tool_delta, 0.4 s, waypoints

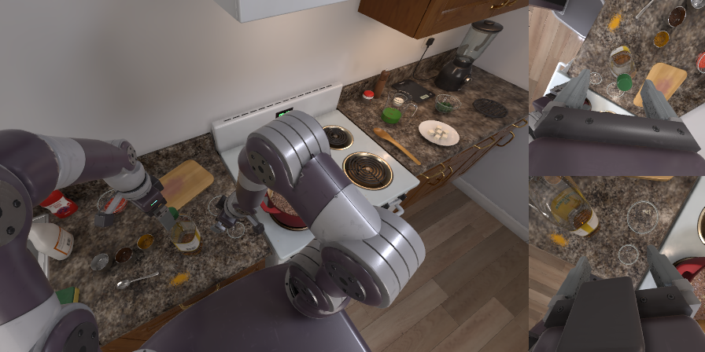R -130 677 355, -40 88 27, 43 -7 90, 94. L -278 548 288, 0 100 0, -83 0 56, 83. Camera 1803, 0 80 60, 100 0 0

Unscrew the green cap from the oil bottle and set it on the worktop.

R511462575527528472500 L471520511500501560495
